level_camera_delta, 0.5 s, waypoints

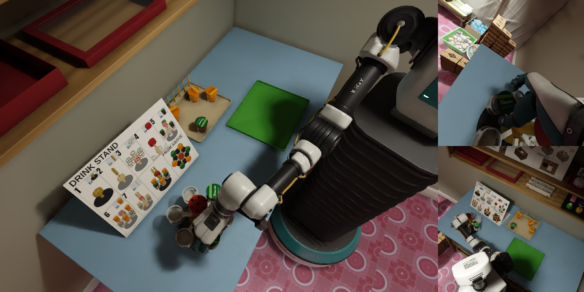R -22 800 181, -6 100 7, -68 1 -73, 73, tips 15 2 124, 24 90 126, 6 90 125, -10 40 62, -22 40 56. Base. Camera 1745, 0 84 54, 100 0 0

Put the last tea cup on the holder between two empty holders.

R551432631497486497499t500500500i500501500m500500500r500500504l500500503 B500500500
